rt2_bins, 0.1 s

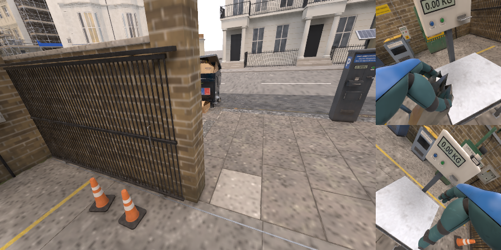R 493 -128 539, 0 0 -100, 100 0 0, 96, tips 15 -12 123, 21 106 124, 4 106 125. L 500 191 374, 0 -44 -90, -100 0 0, 51, tips 15 -14 124, 21 -78 125, 4 -82 125. Base. Camera -640 -797 1051, 40 -81 -43, -91 -40 -8

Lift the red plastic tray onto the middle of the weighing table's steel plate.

0 128 128 128 128 128 128 0 128 128 128 128 128 128 128 128 128 128 128 128 128 128 128 158 128 128 128 128 128 128 128 128 128 129 154 128
